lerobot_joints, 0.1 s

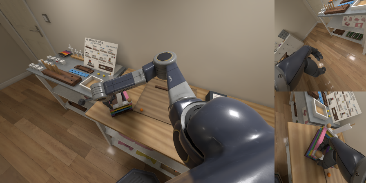R joints 26 90 -106 92 58 -79 85, 519 -122 121, -17 -12 -98, 96 -25 -13, 29, tips 10 26 124, 23 69 125, 6 70 126, -10 43 56, -22 41 51. L joints 88 54 -50 118 57 -101 12, 386 411 250, 0 0 -100, -99 -17 0, 32, tips 15 -23 124, 23 -70 125, 7 -70 125, -10 -40 66, -22 -39 59. Torso joints 617. Base. Head -34 46. Camera 100 -44 660, 57 -39 -72, -56 -83 0
{"right_j1.pos": 25.5, "right_j2.pos": 90.2, "right_j3.pos": -106.0, "right_j4.pos": 92.2, "right_j5.pos": 58.5, "right_j6.pos": -79.2, "right_j7.pos": 85.4, "right_grip.pos": 30, "right_thumb_x.pos": 9.5, "right_thumb_y.pos": 25.7, "right_thumb_z.pos": 123.6, "right_index_x.pos": 23.2, "right_index_y.pos": 68.9, "right_index_z.pos": 124.9, "right_middle_x.pos": 6.5, "right_middle_y.pos": 69.9, "right_middle_z.pos": 125.7, "right_ring_x.pos": -10.2, "right_ring_y.pos": 42.8, "right_ring_z.pos": 55.8, "right_little_x.pos": -22.0, "right_little_y.pos": 41.4, "right_little_z.pos": 50.8, "left_j1.pos": 87.9, "left_j2.pos": 54.5, "left_j3.pos": -50.2, "left_j4.pos": 118.1, "left_j5.pos": 56.7, "left_j6.pos": -101.0, "left_j7.pos": 11.5, "left_grip.pos": 33, "left_thumb_x.pos": 15.1, "left_thumb_y.pos": -23.5, "left_thumb_z.pos": 124.5, "left_index_x.pos": 23.3, "left_index_y.pos": -69.8, "left_index_z.pos": 125.0, "left_middle_x.pos": 6.5, "left_middle_y.pos": -70.4, "left_middle_z.pos": 125.1, "left_ring_x.pos": -9.8, "left_ring_y.pos": -40.1, "left_ring_z.pos": 65.8, "left_little_x.pos": -21.7, "left_little_y.pos": -39.1, "left_little_z.pos": 59.2, "t1.pos": 617.3, "forward.pos": 0.0, "left.pos": 0.0, "turn_left.pos": 0.0, "pan.pos": -34.4, "tilt.pos": 46.1}

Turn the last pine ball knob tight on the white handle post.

{"right_j1.pos": 26.0, "right_j2.pos": 92.8, "right_j3.pos": -104.1, "right_j4.pos": 93.1, "right_j5.pos": 61.1, "right_j6.pos": -80.6, "right_j7.pos": 84.3, "right_grip.pos": 32, "right_thumb_x.pos": 9.6, "right_thumb_y.pos": 25.1, "right_thumb_z.pos": 123.6, "right_index_x.pos": 23.3, "right_index_y.pos": 69.6, "right_index_z.pos": 124.8, "right_middle_x.pos": 6.5, "right_middle_y.pos": 70.8, "right_middle_z.pos": 125.7, "right_ring_x.pos": -10.2, "right_ring_y.pos": 42.7, "right_ring_z.pos": 55.9, "right_little_x.pos": -21.3, "right_little_y.pos": 41.5, "right_little_z.pos": 51.6, "left_j1.pos": 87.6, "left_j2.pos": 55.1, "left_j3.pos": -49.7, "left_j4.pos": 118.0, "left_j5.pos": 57.3, "left_j6.pos": -101.3, "left_j7.pos": 11.8, "left_grip.pos": 34, "left_thumb_x.pos": 15.2, "left_thumb_y.pos": -23.2, "left_thumb_z.pos": 124.3, "left_index_x.pos": 23.3, "left_index_y.pos": -69.9, "left_index_z.pos": 125.0, "left_middle_x.pos": 6.5, "left_middle_y.pos": -70.7, "left_middle_z.pos": 125.2, "left_ring_x.pos": -9.9, "left_ring_y.pos": -40.1, "left_ring_z.pos": 65.8, "left_little_x.pos": -21.0, "left_little_y.pos": -38.9, "left_little_z.pos": 58.4, "t1.pos": 613.9, "forward.pos": 0.0, "left.pos": 0.0, "turn_left.pos": 0.0, "pan.pos": -34.3, "tilt.pos": 46.1}
